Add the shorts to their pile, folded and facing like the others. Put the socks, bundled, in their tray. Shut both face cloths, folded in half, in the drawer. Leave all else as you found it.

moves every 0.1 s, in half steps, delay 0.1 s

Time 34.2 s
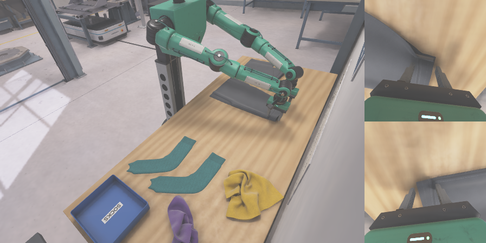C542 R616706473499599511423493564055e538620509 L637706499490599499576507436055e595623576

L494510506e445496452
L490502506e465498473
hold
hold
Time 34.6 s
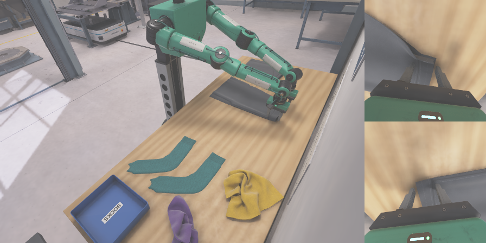C542 R616706472499599510423493564055e538620509 L636708498490599499576507436055e587622569

hold
hold
hold
hold
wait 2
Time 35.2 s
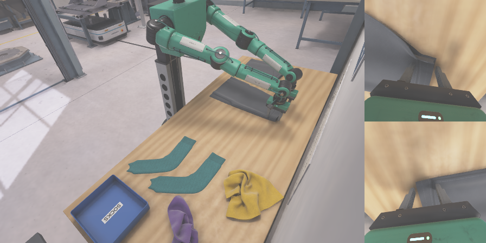C542 R616706473499599510423493564055e538620509 L637708498490600499576507436055e587622569

R491496504e500502500 L495494509
Re500504500
hold
hold
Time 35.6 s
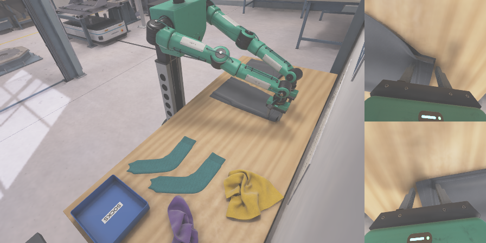C542 R616706472499599510423493564055e539620510 L637708498490600499576507436055e587622569

Re496508495 Le497504498
Re496508495 Le491502492
Re497510494 Le498504496
Re497508494 Le505506503
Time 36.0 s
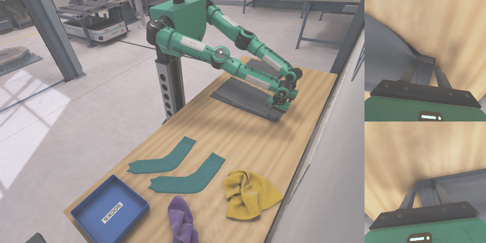C542 R616706472499599510423493564055e539620510 L637708498490600499576507436055e585622567

R493494505e496508495 Le508506507
Re498508496 L493496508e508506507
Le509508505
Le509506505
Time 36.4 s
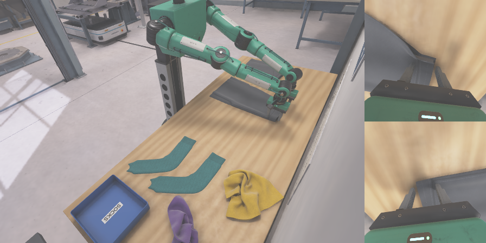C542 R616706472499599510423493564055e539620510 L637708498490600499576507436055e585622567

R491496504e497506494 Le507504504
Re498506496 Le506504506
Le506504506
Re497506494 Le506504506
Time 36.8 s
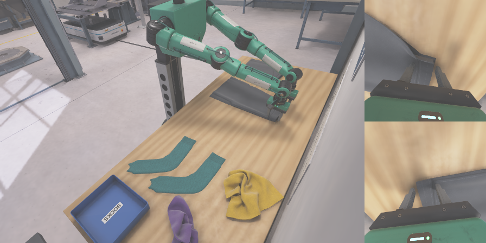C542 R616706472499599510423493564055e538621509 L637708498490600499576507436055e585622567

Re499504497 Le507504504
Re500502500 Le507504504
hold
R494484503e474522462 L495484504e544504535
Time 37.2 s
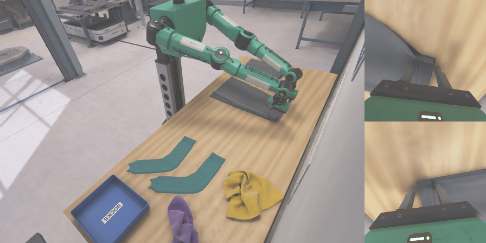C542 R616706473499599510423493564055e538621509 L636708498490600499576507436055e585622567

R490472506 L493470508
R484468507 L494464515
R486460508 L492458514
R489450507500500500500 L490446508
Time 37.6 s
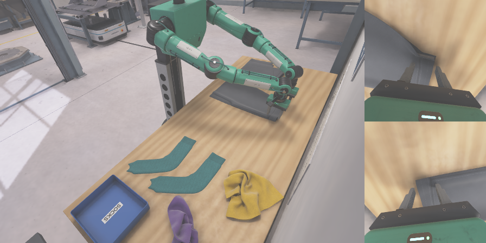C542 R615700473499600510423493564055e527627494 L636702499490600499576507436055e602621581

R487444506 L492442509500498500500
R491444507 L493442508
R493454505500502500500 L494450506
R495474504 L495472504
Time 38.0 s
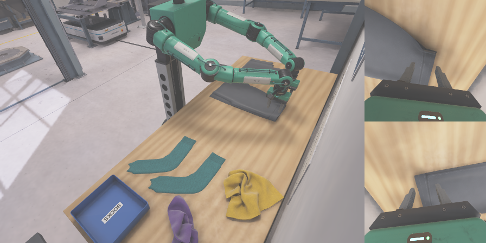C542 R614689474499600509424493564055e522626488 L635690500491600499577507436055e608617587

hold
hold
hold
R496500502 L496500502
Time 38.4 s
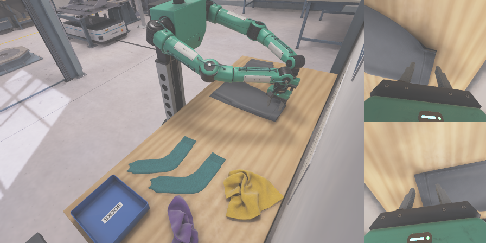C542 R614689474499600509424493565055e522626488 L635690500490600499577507436055e609617587

R496510502e510506506 L496512502e492518490
R496528502e510524506 L498528503e492536490
R497542501e510538511 L498542503e490546489
R497548501e511538513 L499548502e489546487
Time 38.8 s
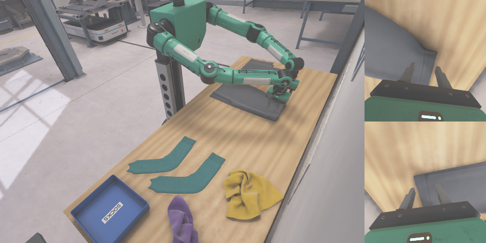C542 R613695474499600510424493565055e522631488 L635696500490600499577507436055e608623587

R496542502e510536511 L496542502e489542487
R496534502e509532508 L496534502e492538490
R496524502e509530505 L498524503e495532493
Re507518504 Le497520494
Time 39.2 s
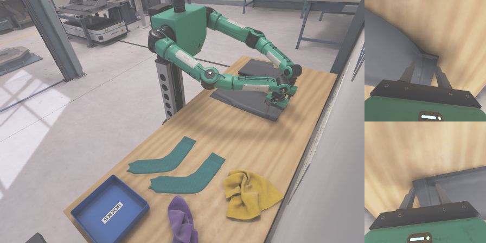C542 R613703474499600509424493564055e522640488 L635704500490600499577507436055e608631587

hold
hold
hold
hold
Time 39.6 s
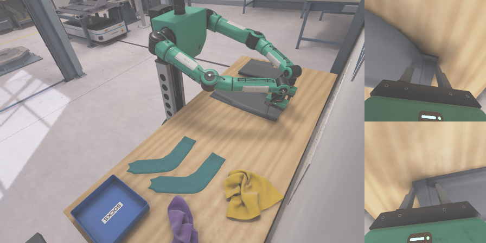C542 R613703474499600509424493564055e522640488 L635704500490600499577507436055e609632588

R500508500 L500506500
R503514499 L501512498
R503516499500498500500 L501514498
R501516498 L503514499
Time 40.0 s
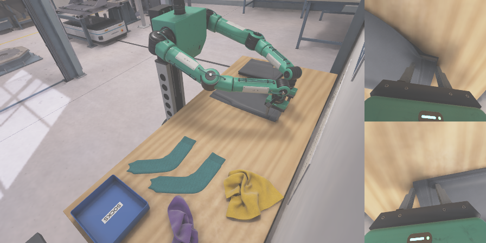C542 R614706474499600510424493564055e524640490 L635707500490600499577507436055e607633586

R504516498 L501514498500502500500
R503514499 L499512497
R500508500 L500506500
hold
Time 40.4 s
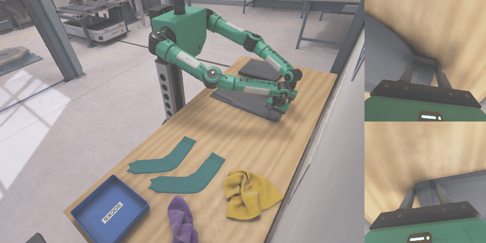C542 R615709473498600510423493564056e527640493 L636710499490599499576507436055e604634582

hold
R497506501 L499504502
R497508501 L499506502
R497510501 L499506502
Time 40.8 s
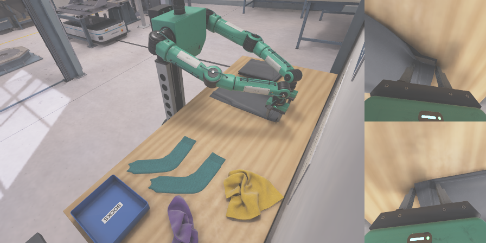C542 R615709473498600510423493564056e527639494 L636710499490600499576507436055e603634582

hold
hold
R497510501501500498494 L496506502500500500493
R495508501501500498488 L495506504498500499490
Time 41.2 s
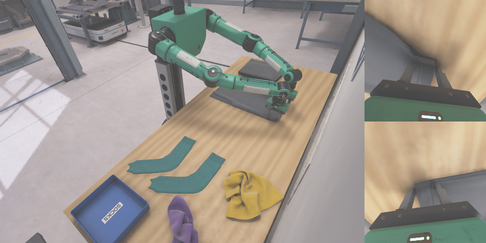C542 R615709473499599510423492564056e528639494 L636710499490600499576507436055e603634581

R494508503 L494506506498500499490
R494510503498500499490 L494506506500500500490
R493508505 L494506506500500500490
R494510503499500497494 L495506504498500499494
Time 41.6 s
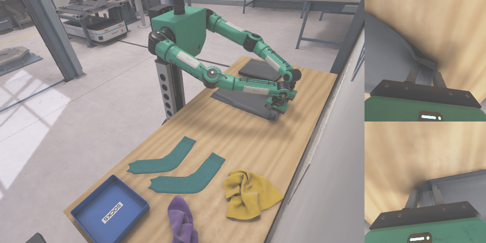C542 R615709474498600510423493564035e526640492 L635710500491600499576507436035e605634584

R494510503 L494506506
R492510502498500499493 L494506506500500500493
R491510504 L494506506
R492510502498500499492 L495506504498500499493
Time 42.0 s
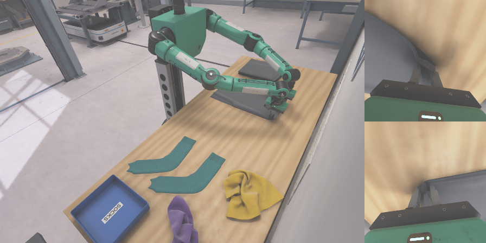C542 R614709474499600509423493564025e524642491 L635710500491600499576507435025e606635585

R491510504 L494506506
R492510502501500498492 L493508508500498500491
R492510502
R492510502498502499493 L496508507500500500493
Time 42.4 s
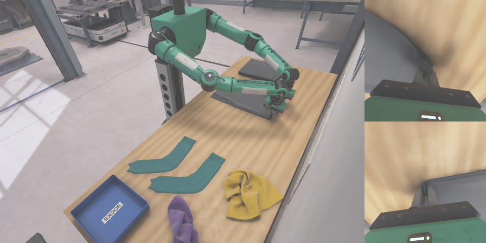C542 R613708475500600510423494564009e522643489 L634709500491600498576506436009e607635587

R491510504 L495508509500500500493
R491510504500500500495 L495508509
R491510504 L495508509
R489510503 L495508509
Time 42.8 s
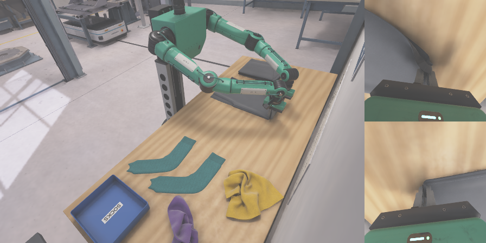C542 R613708476501600509423495564008e521644488 L633709501491600498576505436009e608635589

hold
hold
R493510500499500502500
hold
hold
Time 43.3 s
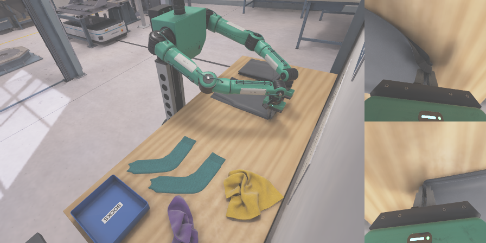C542 R612708476501600509423495564008e520644488 L633709501491600498576505436009e609635589

R486494508 L491492511501500498500
R479478513498500499500 L485474517499500497500
R474462517 L481460521
R469452521498500499500 L474452524498500499500e527480537
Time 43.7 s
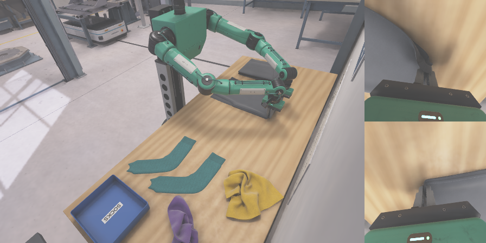C542 R610706478501600508423496564007e515646483 L631706503492600497577504436008e613634595

R463450527499500497500 L467448529498500496500
R458448531498500496500e462498466 L461446535496500495500
R453444537498500496500 L456444539496500495500
R449440540498502496500 L452440542498500496500
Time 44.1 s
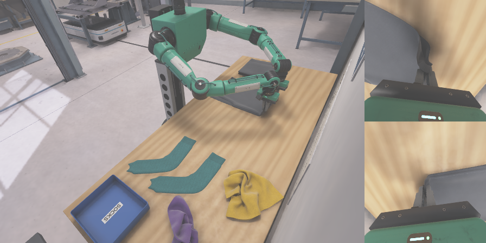C542 R602695484504600506423500564007e505646475 L623695510495600495576500436008e621629607

R448442541497502498500 L451442543498500496500
R449444540495500497500 L451444543498500496500
R450446538496500495500 L452446542498500496500e516476535
R450446538498500496500 L453446540496500495500
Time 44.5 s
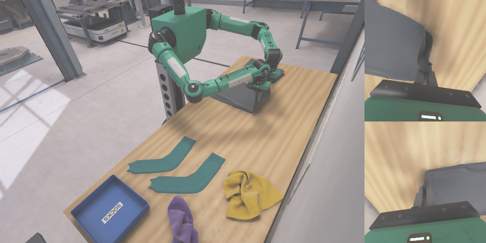C542 R592683493508600502423505564007e497646470 L613683518499600492576496436008e625625616

R451448536497500498500 L453448540496500495500
R454450535495500497500e483476478 L456450539496500495500
R454450535496500495500e481460473 L456450539498500496500
R453448537496500495500e484450472 L456450539498500496500
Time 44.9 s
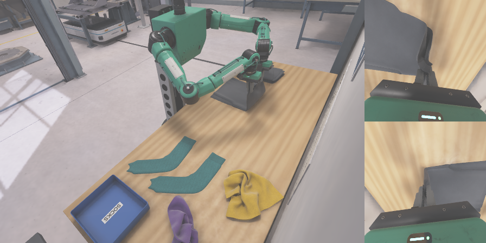C542 R582672501512599500424509564007e493642465 L603672527503599488576490436008e628620623

R453448537496500495500e486450476 L454450538497500494500
R456452535495500497500e491456481 L458454536497498494500
R472470521e497470489 L474470524
R489490507e499486495 L492488509500500500500
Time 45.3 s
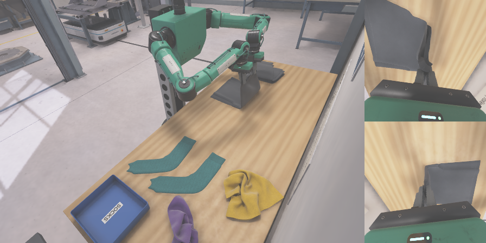C542 R573662508515599496424514563007e490633461 L594662534507599485576485437008e629616626

L499498502
R498498499500500500500
hold
R495498501
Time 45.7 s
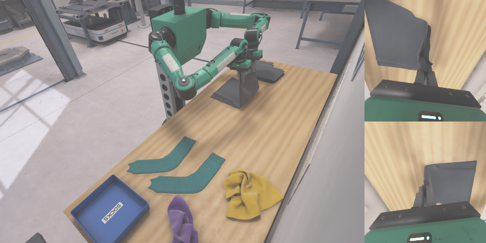C542 R573661508515599497424514563007e490632461 L594662534506599485576486436008e629616626

hold
hold
hold
hold
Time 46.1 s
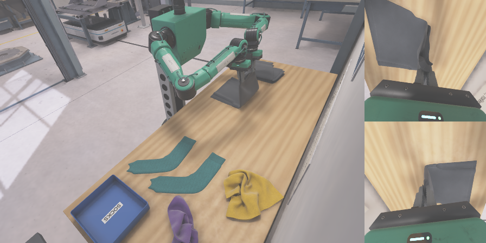C542 R573662509515599497424514563007e490632461 L594662534506599486576486436008e629616626

hold
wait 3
R474512520496500495500 L477514519496500495500
R453528537492500490500 L454530538493500491500
R444536544490500489500 L447536548493500489500
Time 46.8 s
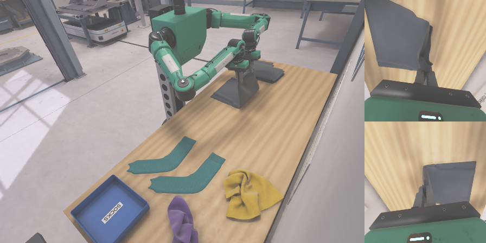C542 R568665513519598494424519563007e487635460 L589666538509598483575482437008e629618628

R445538542492500490500 L449538544491500488500
R448544541492500490500 L451544541490500489500
R452548539490500489500 L452548542490500489500e497526510
R452552539490500489500 L452552542491500488500
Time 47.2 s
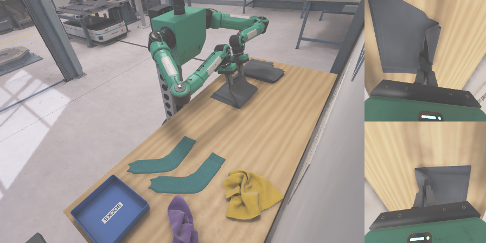C542 R557675522527595487426529561007e482642461 L578675547517595475573471438008e629624631

R452552539490502489500 L453554540491500488500
R453550537490502489500 L454552538491500488500
R455548536490500489500 L457548537491500488500
R457546533490500489500 L461546535493498489500
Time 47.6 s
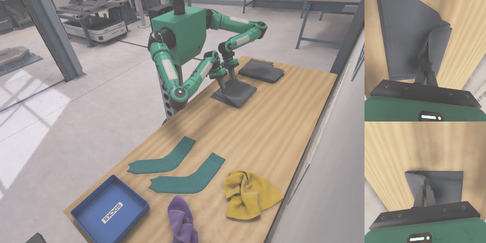C542 R547686530535592480429540559007e479650464 L568687556526591469570460441008e626634631

R462540529492500490500 L464542530493498491500
R466536526492500490500 L467538529492500490500
R469534526491500492500 L469534528493500489500
R469534526491500492500 L469534526493500489500
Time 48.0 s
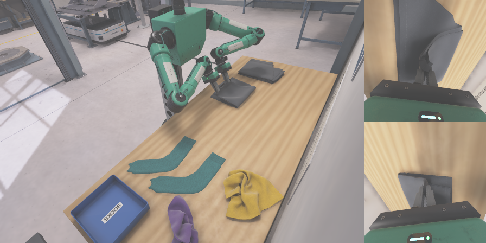C542 R540695536542587475433548556007e477658467 L561695562533587463567451444008e623644629

R467534525492502490500 L469534526492500490500
R466534526492500490500e494526518 L469534528493500491500
R470530524492500490500 L471532525493500491500
R482518515 L482518515
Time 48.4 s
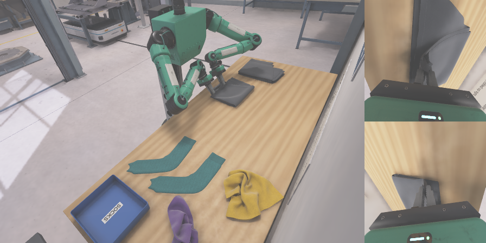C542 R533702542548582470437557553007e475665472 L554703567538582458563444447008e618653628

R493506505 L493504508499500497500
hold
L499500502
R497498501498500499510 L499500502500498500505
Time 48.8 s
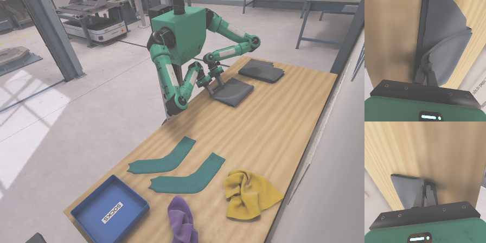C542 R532703542548582469437557553007e475665472 L554704568539582457563443447008e617654627

R496496502500500500503 L499498502e503494495
R496494502501500503508 L496494502502500501507
R496494502501500503500 L495494504
R495494504501500503518 L495494504503500502510
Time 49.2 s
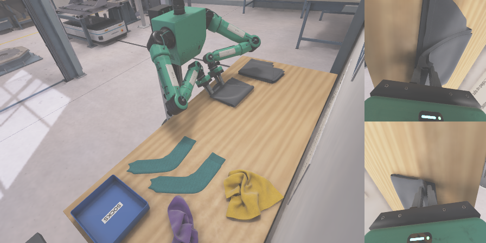C542 R532702542548583470436556553020e475665472 L553703569539582458563443447020e618653626

R495494504503500502500 L495494504
R495494504 L495494504501500503500
R496496502501500503500 L496496502501500503500
hold
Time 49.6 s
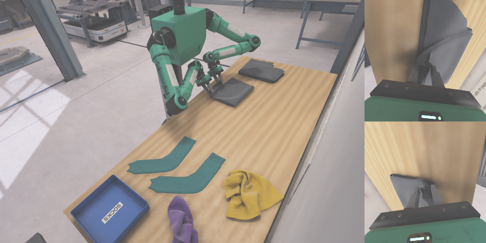C542 R531701543546584471435554554030e475665472 L553702569537584460564446446030e618653626

hold
hold
B498500500
B488500500
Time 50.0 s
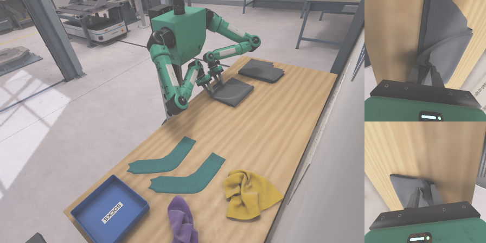C542 R531701543546584471435554554030e475665472 L553702569537584460564446446030e617653627

B472500500
B460500500
L490494508 B455500500
B460500500
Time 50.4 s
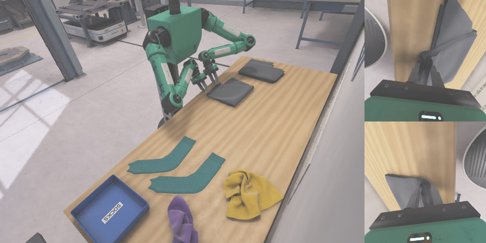C542 R518701554546584471435554553030e463666483 L540702580537584460564445446030e605653636

R504502498 B473500500
B489500500
hold
hold
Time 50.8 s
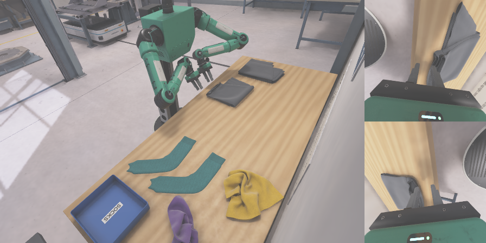C542 R514701558546584471435554554030e458665487 L535702584537584460564446446030e600653641

hold
hold
hold
hold
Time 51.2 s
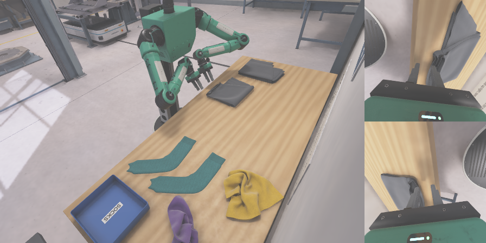C542 R513701558546584471435554554030e458666487 L535702584537584460564446446030e600653641

hold
hold
hold
R506472497502500504503 L506470494502500504503
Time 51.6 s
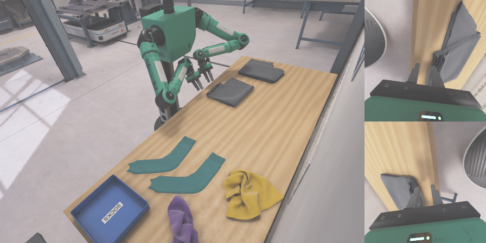C542 R513701558546584471435554554030e458666487 L535702584537584460564446446030e600653641

R516446489506500506506 L514444488506500506506
R523442484508500507500 L525442485507500509500
R528450479507502509504 L533450483508500510504
R538464471508502514500 L549464480511500509500
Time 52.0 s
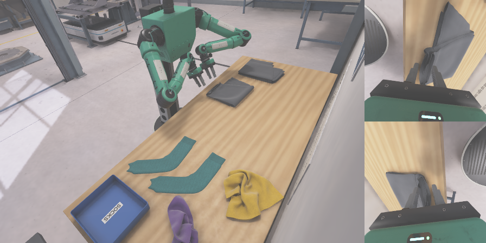C542 R519690554541588475433547557040e462660484 L541691580532588464568453443040e605644643

R549478464509500517504 L563478479515500511504e529442545
R558488457510500518500 L574488476515500514500e525442552
R561492452511502516504 L582492474515498514504
R562494450511502516500 L585494473515498514500
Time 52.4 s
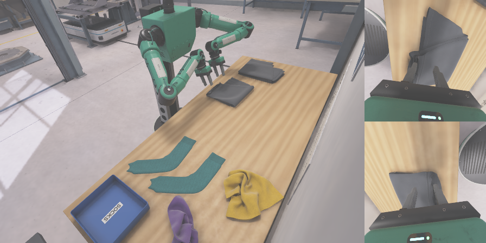C542 R531687544528594482428533560048e463653480 L557688575523594475572466439048e610632653

R561496452510500518504 L584494475515500514504
R562496453510500518500 L584496475515500514500
R562498453510502518504 L582496474515498514504
R562500453509502517500 L579500472515498514500
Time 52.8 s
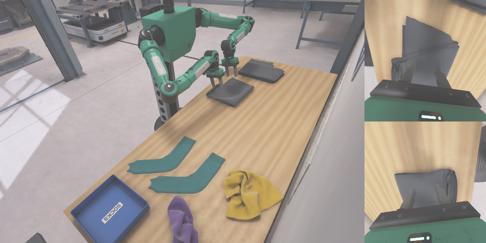C542 R545687534514599490424517563056e468648480 L576687569513598487575482437056e612626657

R561506452510500515500 L577506468515500514500
R558516453511500516500 L571516463515500514500
R555528453513500517500 L565526460514500515500
R553536452514500515500 L560536456514500515500
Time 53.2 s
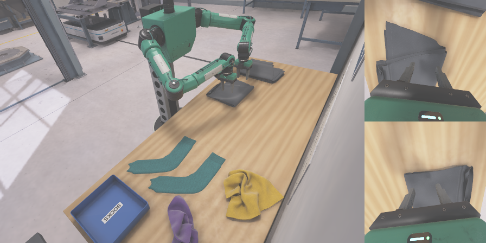C542 R559691523500600499423501564056e476646482 L592691560501600499576499435056e611626651

R549538457512500514500 L553538457514500515500e490512438
R530524473507500509500 L530524473508500510500
hold
L496496502
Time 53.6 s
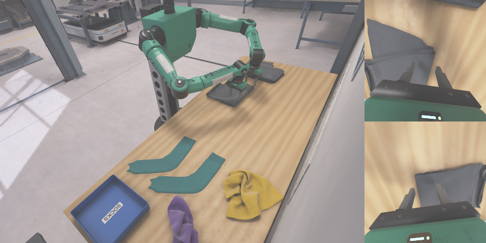C542 R566696516493600506424491564056e481647485 L600697554493600506576510436056e610628643

hold
hold
R500500500
R500500500 L500500500
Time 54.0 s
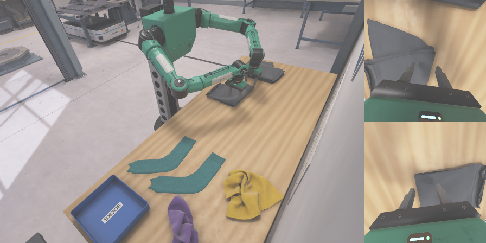C542 R566696517493600505424491564056e481647485 L600697554493600506576509436056e610628643

R500500500 L498500499
hold
hold
hold
R499532497500500500497 L501530503500500500497
